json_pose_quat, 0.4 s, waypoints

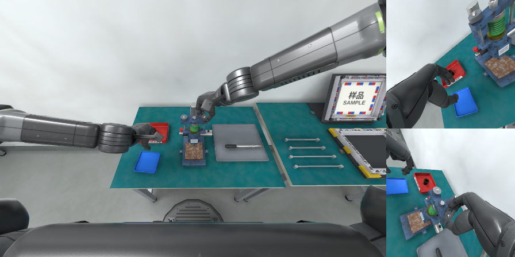R 430 -49 1055, 0 1 -100, 80 60 0, 18, tips 14 30 124, 24 64 125, 7 63 125, -10 43 56, -22 42 51. L 358 185 971, 0 0 -100, -100 0 0, 32, tips 15 -23 124, 24 -70 125, 7 -70 125, -10 -40 66, -21 -39 59. Base. Head 0 52. Camera 71 0 1444, 61 0 -79, 0 -100 0
{"right": {"position": [0.430, -0.049, 1.055], "rotation": [0.003, -0.445, -0.896, -0.002], "gripper": 0.018, "thumb": [0.014, 0.030, 0.124], "index": [0.024, 0.064, 0.125], "middle": [0.007, 0.063, 0.125], "ring": [-0.010, 0.043, 0.056], "little": [-0.022, 0.042, 0.051]}, "left": {"position": [0.358, 0.185, 0.971], "rotation": [0.001, -0.709, 0.706, 0.001], "gripper": 0.032, "thumb": [0.015, -0.023, 0.124], "index": [0.024, -0.070, 0.125], "middle": [0.007, -0.070, 0.125], "ring": [-0.010, -0.040, 0.066], "little": [-0.021, -0.039, 0.059]}, "base": [0.000, 0.000, 0.000], "head": [-0.001, 0.908]}

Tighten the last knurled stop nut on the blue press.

{"right": {"position": [0.429, -0.047, 1.055], "rotation": [0.002, -0.619, -0.786, 0.001], "gripper": 0.003, "thumb": [0.019, 0.060, 0.112], "index": [0.022, 0.049, 0.120], "middle": [0.005, 0.050, 0.119]}, "left": {"rotation": [0.001, -0.708, 0.706, 0.001], "thumb": [0.015, -0.023, 0.125], "ring": [-0.010, -0.040, 0.065]}}
